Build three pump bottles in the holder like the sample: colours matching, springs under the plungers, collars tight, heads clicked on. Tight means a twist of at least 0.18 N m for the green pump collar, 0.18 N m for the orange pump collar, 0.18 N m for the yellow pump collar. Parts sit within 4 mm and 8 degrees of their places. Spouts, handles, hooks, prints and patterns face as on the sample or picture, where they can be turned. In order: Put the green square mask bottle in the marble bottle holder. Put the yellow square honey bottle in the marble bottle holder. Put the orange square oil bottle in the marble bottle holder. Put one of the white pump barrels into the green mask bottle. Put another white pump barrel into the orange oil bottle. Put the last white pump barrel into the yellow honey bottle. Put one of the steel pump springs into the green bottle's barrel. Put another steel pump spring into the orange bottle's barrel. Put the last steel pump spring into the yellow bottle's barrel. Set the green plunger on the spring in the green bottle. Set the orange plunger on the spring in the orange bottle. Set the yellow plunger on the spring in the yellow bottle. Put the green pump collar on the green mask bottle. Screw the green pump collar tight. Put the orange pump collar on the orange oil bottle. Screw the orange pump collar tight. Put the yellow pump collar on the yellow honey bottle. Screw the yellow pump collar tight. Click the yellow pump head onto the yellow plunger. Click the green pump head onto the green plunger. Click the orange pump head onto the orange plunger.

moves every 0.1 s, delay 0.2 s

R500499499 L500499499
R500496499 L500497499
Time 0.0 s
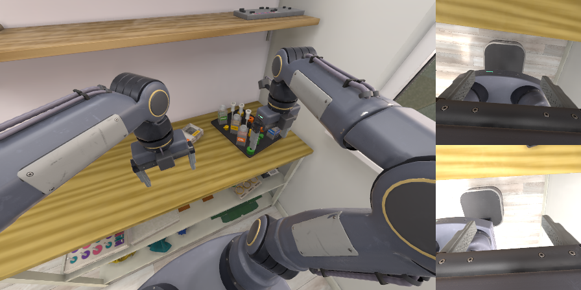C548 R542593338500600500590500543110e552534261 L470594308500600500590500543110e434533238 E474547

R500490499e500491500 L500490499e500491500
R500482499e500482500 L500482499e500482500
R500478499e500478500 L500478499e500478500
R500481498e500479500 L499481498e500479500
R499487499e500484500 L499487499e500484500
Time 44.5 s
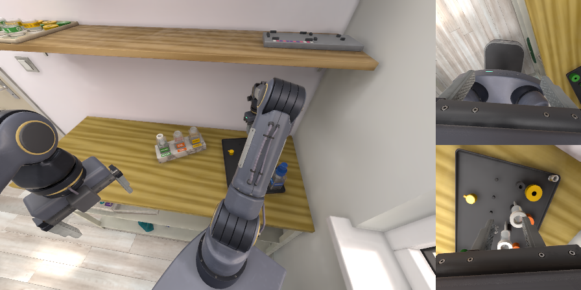C548 R551646405499600500593501538046e540555334 L437594284500600500559500581110e438533206 E446547

hold
hold
R500505499
R500511499
R500513499
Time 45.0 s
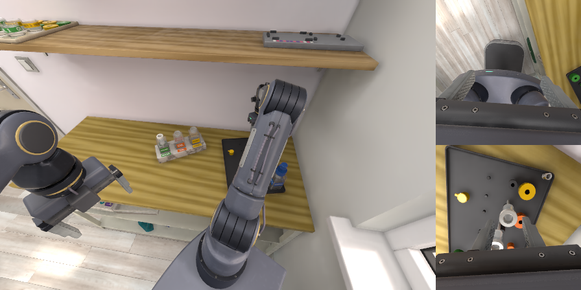C548 R553649405500600500593500538046e541556335 L437594284500600500559500581110e438533206 E446547

R500510499
R500506498
R500501498
hold
R500499499500500500484
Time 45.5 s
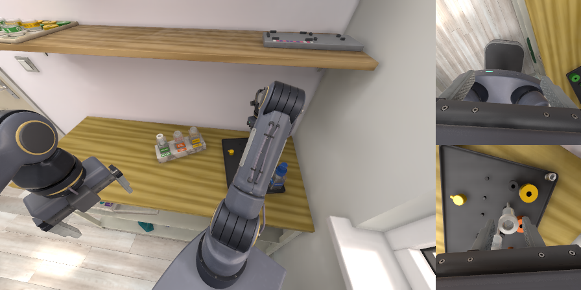C548 R553653405500600500593500538046e541557336 L437594284500600500559500581110e438533206 E446547

hold
hold
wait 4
R500499499501500500497
hold
R501499498500500500500
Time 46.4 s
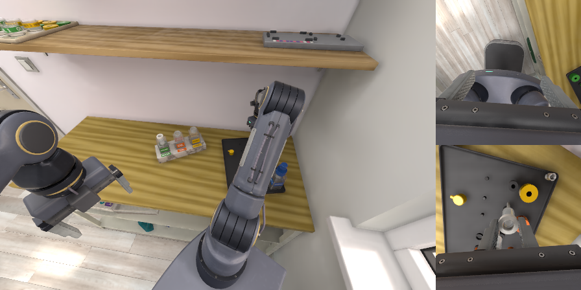C548 R553653405500600500593500538032e541557336 L437594284500600500559500581110e438533206 E446547

hold
hold
R500490499
R497481499
R488476497501500500500
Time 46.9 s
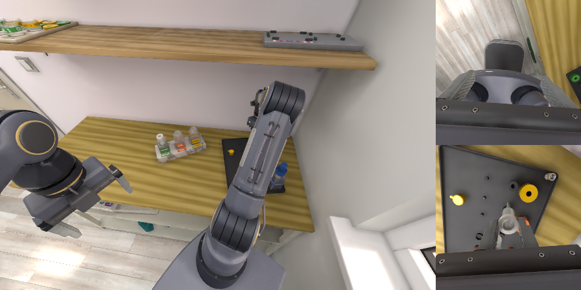C548 R553652405500600500593500538032e541557336 L437594284500600500559500581110e438533206 E446547

R476476496502500501500
R460476495504500502500
R450477494506500503500
R444478493506500504500
R440479493507500504500
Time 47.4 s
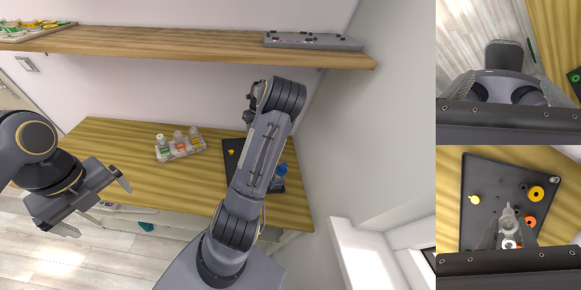C548 R537639403498600506593500538032e536549328 L437594284500600500559500581110e438533206 E446547

R440481494507500504500
R439482493507500504500
R440483493507500504500
R438483493507500504500
R438483493507500504500
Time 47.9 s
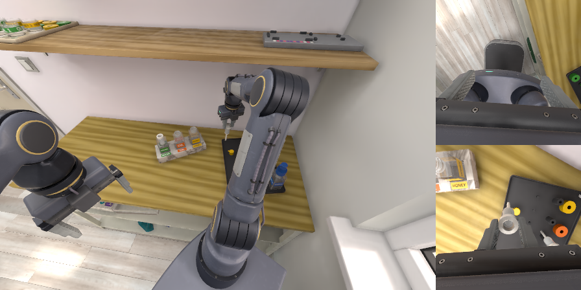C548 R505630401491598518593501538032e530542320 L437594284500600500559500581110e438533206 E446547

R439483493506500504500
R440483493506500504500
R440484493507500504500e494503508
R443485493507500504500
R449488494506500504500
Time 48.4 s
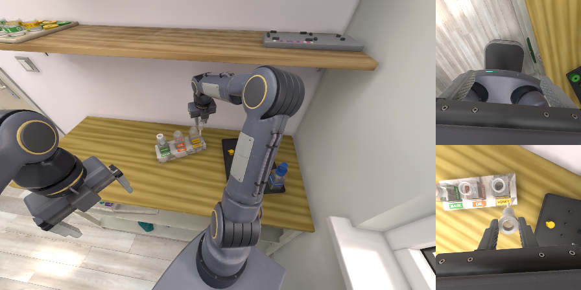C548 R475622398485595529593503538032e527542321 L437594284500600500559500581110e438533206 E446547

R460493494
R474499495502500501500
R488501497
hold
R501499499
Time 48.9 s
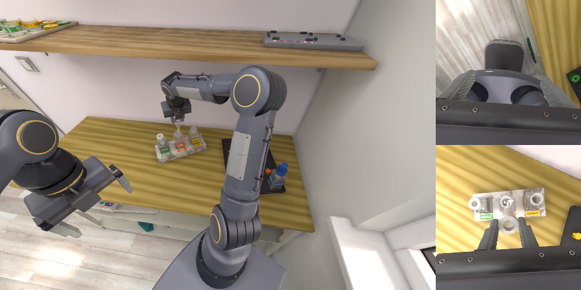C548 R453619396482591536592504538032e522544326 L437594284500600500559500581110e439533206 E446547

hold
hold
hold
R497506505497500498500
R493513511493500496500
R491518516488500494500
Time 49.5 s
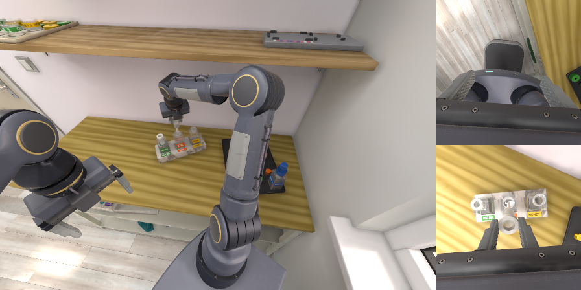C548 R453619396482592536592504538032e521545328 L437594284500600500559500581110e438533206 E446547

R491519518484500492500
R491521516483500491500
R492520513484500492500
R495517508488500494500
R497514504492500496500
